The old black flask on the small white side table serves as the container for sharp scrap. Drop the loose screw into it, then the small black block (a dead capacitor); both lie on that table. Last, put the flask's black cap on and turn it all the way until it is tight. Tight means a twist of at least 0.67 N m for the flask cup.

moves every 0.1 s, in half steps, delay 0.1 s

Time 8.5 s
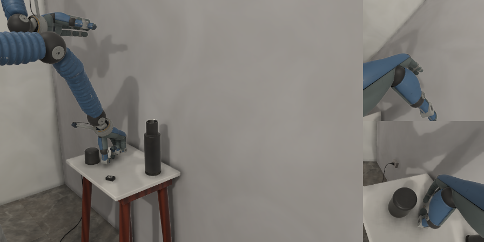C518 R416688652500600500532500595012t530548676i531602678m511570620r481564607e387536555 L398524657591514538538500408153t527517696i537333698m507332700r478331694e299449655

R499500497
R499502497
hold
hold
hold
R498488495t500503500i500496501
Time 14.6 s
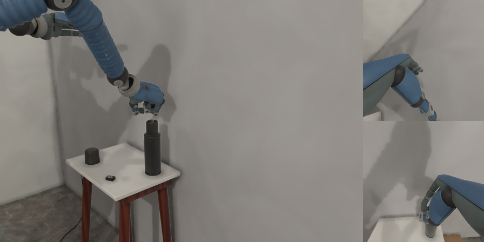C518 R463616626483584552593496537000t530562676i534583679m511572601r481569590e416491500 L398524657591514538538500408153t527517696i537333698m507332700r478331694e299449655

R545518465507534509500
R527528477504522506500
R513532486501512503500
R502526494
Rt501507497i501493496r500500499
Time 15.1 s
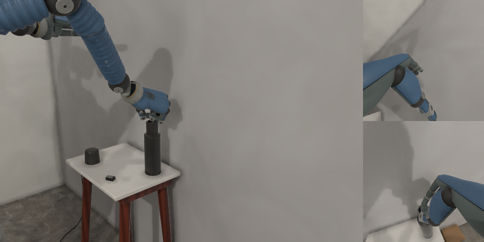C518 R471622621489580558598501518000t530562676i534583679m511572601r481569590e418494499 L398524657591514538538500408153t527517696i537333698m507332700r478331694e299449655

R498504499t501505498i501495498
hold
hold
Ri501495497
Rt500504498i500496498
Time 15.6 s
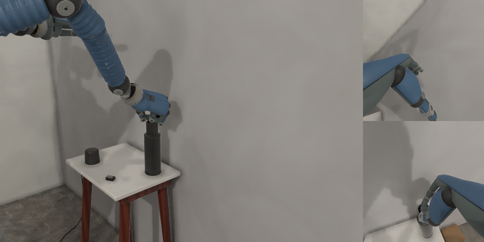C518 R471623621489581558598500518000t530562676i534583679m511572601r481569589e418495500 L398524657591514538538500408153t527517696i537333698m507332700r478331694e299449655

Rt500501499i500499499
Rt500499500i500501500
Rt500498500i500502500
Rt500492500i499510500m500500503r500498505
Rt500485500i498517500m500498511r500498508
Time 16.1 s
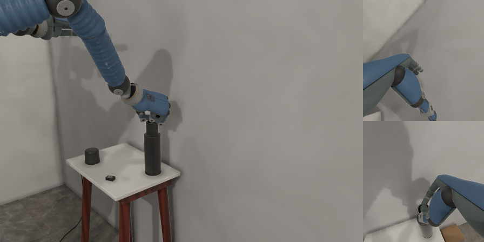C518 R471623621489581558598500518000t530561676i534585679m511572601r481569589e418495500 L398524657591514538538500408153t527517696i537333698m507332700r478331694e299449655

Rt500478500i497524499m500499509r500498508
Rt500484501m500500510r500499509
Rt500492501m500500509r500499508
Rm500499508r500498507
hold
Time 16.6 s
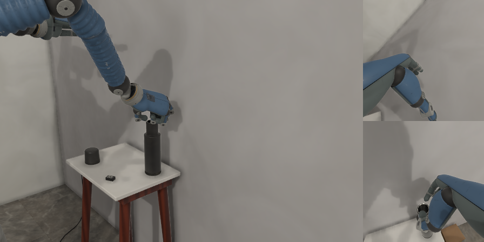C518 R471623621489581558598500518026t530539677i531610678m511571617r481566603e418495500 L398524657591514538538500408153t527517696i537333698m507332700r478331694e299449655

Rt500501499r500499502
hold
hold
hold
R491482496498496499500
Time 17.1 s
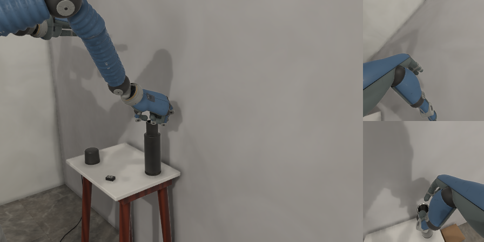C518 R471623621489581558598500518025t530540676i531610678m511570619r481564606e418495500 L398524657591514538538500408153t527517696i537333698m507332700r478331694e299449655

R480468491497492497500
R458462486492482492500
R439468480486474487500
R426480479482468486500
R420490479480464485500
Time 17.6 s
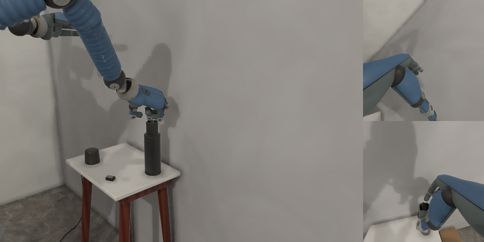C518 R464618618488584553596496528025t530540676i531610678m511570619r481564606e416489498 L398524657591514538538500408153t527517696i537333698m507332700r478331694e299449655

R420506479479462487500
R422520480479462487500
R425538481479462487500
R427550482482462486500
R431562484482462486500
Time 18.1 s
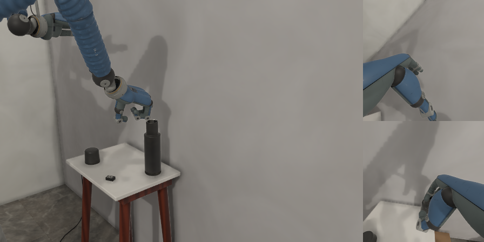C518 R450621614486592538586492551025t530540676i531610678m511570619r481564606e412482500 L398524657591514538538500408153t527517696i537333698m507332700r478331694e299449655

R433572484482462486500
R437580484480462485500
R442586484480462485500
R444592483480464485500
R449592483482464486500
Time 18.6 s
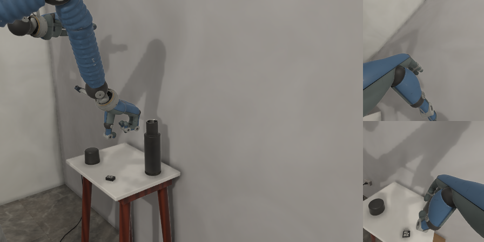C518 R435639610489598519565492576025t530540676i531610678m511570619r481564606e412487507 L398524657591514538538500408153t527517696i537333698m507332700r478331694e299449655

R451592481482464486500
R457590479482464486500
R460592481482466486500
R467590481484470487500
R477576488489480489500
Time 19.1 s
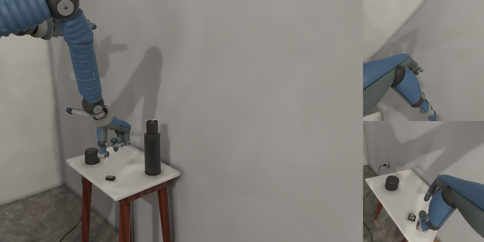C518 R426659605497600504542498591025t530540676i531610678m511570619r481564606e412497517 L398524657591514538538500408153t527517696i537333698m507332700r478331694e299449655

R489558491
R497532497
R499516497500500500500
hold
hold
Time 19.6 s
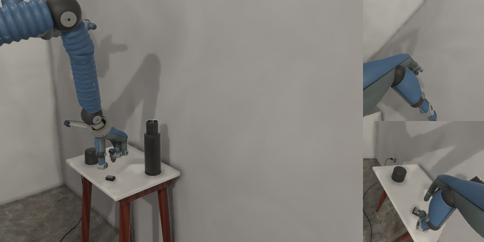C518 R424670604500600500536500593025t530540676i531610678m511570619r481564606e411506523 L398524657591514538538500408153t527517696i537333698m507332700r478331694e299449655

hold
R499516497
R499538497
R499562497
R498570499
R498564499503500499500
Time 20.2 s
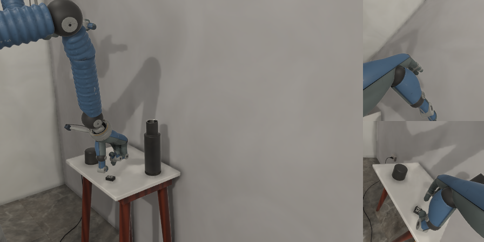C518 R424676604500600499536501593025t530540676i531610678m511570619r481564606e412511524 L398524657591514538538500408153t527517696i537333698m507332700r478331694e299449655

R497552497
R497538497
R499526497
R498514499
hold
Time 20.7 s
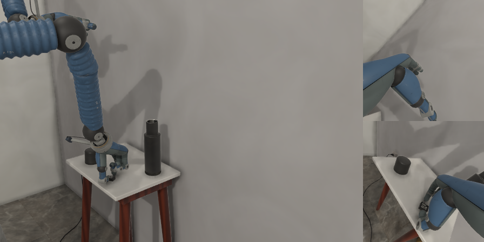C518 R424687604500600500536500593025t530540676i531610678m511570619r481564606e414523524 L398524657591514538538500408153t527517696i537333698m507332700r478331694e299449655

hold
R499498497
hold
Ri500500501
hold
Rt500503500i500496501
Ri500495500
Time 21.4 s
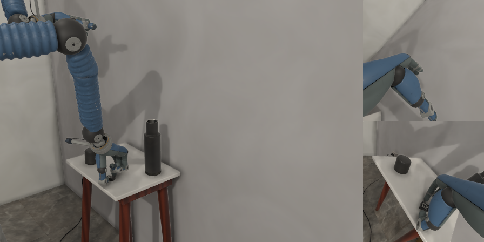C518 R424688604500600500536500593024t530540676i531610678m511570619r481564606e414524524 L398524657591514538538500408153t527517696i537333698m507332700r478331694e299449655

Rt500506500
Rt500506500i501495500
Ri501495500
hold
Rt500502500i500496501
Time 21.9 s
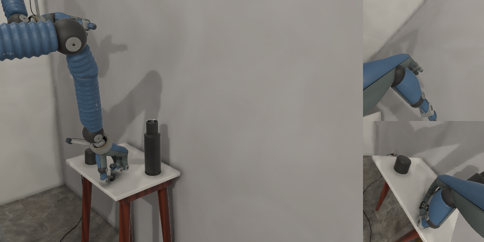C518 R424688604500600500536500593013t530547676i532602678m511570619r481564606e414524524 L398524657591514538538500408153t527517696i537333698m507332700r478331694e299449655

Ri500496501
Rt500502500i500496501
Rt500503500i501495500
Rt500499500i501495500
Rt500501499i500498499
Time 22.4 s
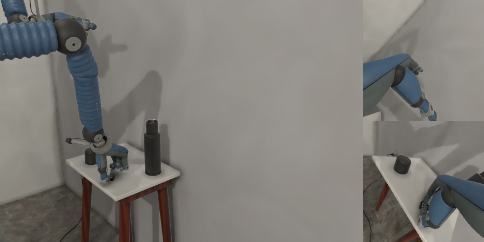C518 R424688604500600500536500593008t530549677i532597679m511570619r481564606e414524524 L398524657591514538538500408153t527517696i537333698m507332700r478331694e299449655

Rt500503498i500498498m500500497r500501497
Rt500506498i500497498m500499495r500500495
Rm500499495
Rt501506499i501495499m500500495r500500495
Rm500500495r500501495
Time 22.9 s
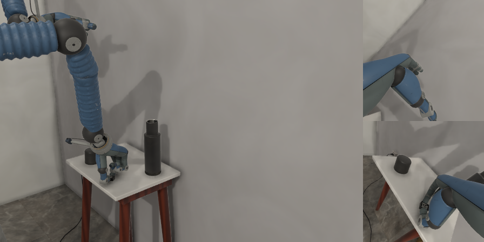C518 R424688604500600500536500593007t529550676i532597678m511569614r481565601e414524524 L398524657591514538538500408153t527517696i537333698m507332700r478331694e299449655

Rm500500495
Ri501495498m500500495r500501496
Rm500500495r500501496
R499490497500502500500
R499476497502502501500m500501496r500501496e507496488
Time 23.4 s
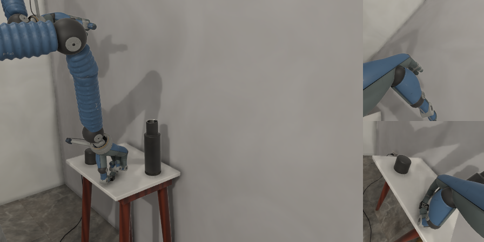C518 R424688604500600500536500593007t530550676i533596678m511570606r481566594e414524524 L398524657591514538538500408153t527517696i537333698m507332700r478331694e299449655

R504458495506504502500
R512446492514510508500m500501497r500502497
R521442487521516513500m500502498
R529442482529520519500
R532440481532522522500
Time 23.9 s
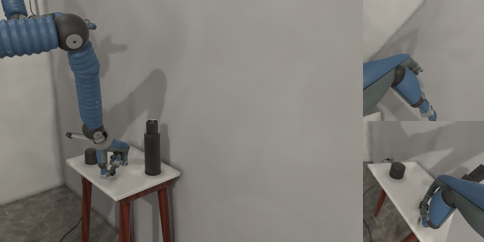C518 R426679603496600508542494591008t530550676i533596678m511572602r481569590e418520516 L398524657591514538538500408153t527517696i537333698m507332700r478331694e300448655

R533442479534524523500
R532444481536526524500
R534444482536526522500
R534444482536526522500
R535440484536526522500
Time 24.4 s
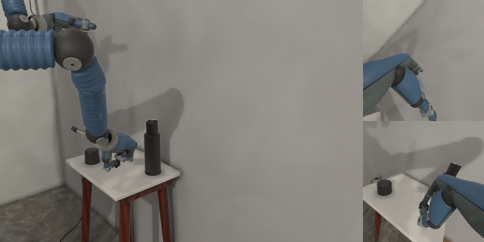C518 R432668601485593532559482579008t530550676i533596678m511572601r481569590e428528485 L398524657592514538538500407153t527517696i537333698m507332700r478331694e299448655

R532438485536524522500
R531438487536524522500
R533436490536526522500
R532434492536526522500
R530430495536526522500
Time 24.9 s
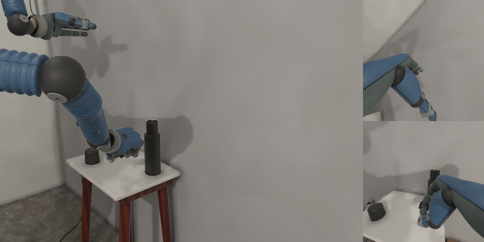C518 R439654600480580557575476561008t530550676i533596678m511572601r481569590e429542458 L398524657592514538538501407153t527517696i537333698m507332700r478331694e299448655

R531430498537526520500e474582424
R530430500537526520500e473580436
R531430504535526519500e474574450
R531430509536526522500e475568466
R533430514536526522500
